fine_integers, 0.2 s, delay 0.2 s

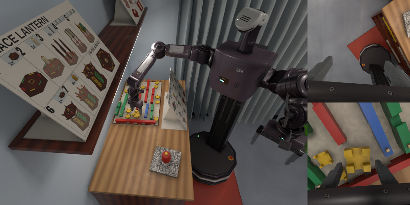R 469 -498 869, 0 0 -100, -25 97 0, 68. L 459 306 1233, 0 1 -100, 0 -100 -1, 110. Base. Camera 981 235 1806, -50 -52 -69, -70 71 -3
46903,-49760,86892,-3892,31124,12,6796,45852,30566,123321,-31350,-26,-51,11000,0,0,0

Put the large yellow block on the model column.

46827,-49831,86454,-3890,31123,13,6796,45851,30567,123327,-31359,-25,-70,11000,-6,22,-2
